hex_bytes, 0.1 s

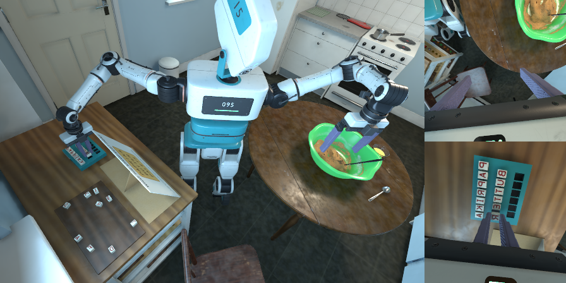R -526 932 660, 1 100 0, 63 0 78, 22. L 567 573 510, 0 100 0, 100 0 7, 128. Base. Camera 1003, 9 75 65, 99 -12 0

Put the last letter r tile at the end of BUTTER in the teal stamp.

8027FC840800800800EC8800800800800800800000800800800
